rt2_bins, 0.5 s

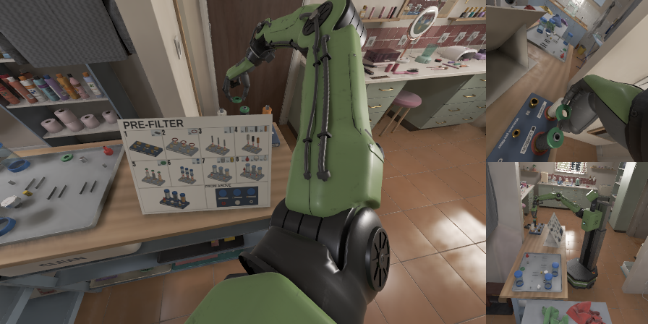R 529 -509 202, 1 2 -100, 75 67 2, 32, tips 14 23 124, 24 70 125, 6 71 126, -10 43 56. Base. Head -49 48. Camera 102 -59 514, 44 -50 -75, -75 -66 0

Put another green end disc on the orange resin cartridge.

0 111 97 123 128 128 124 209 129 129 128 128 128 128 128 127 127 128 128 128 128 128 128 128 128
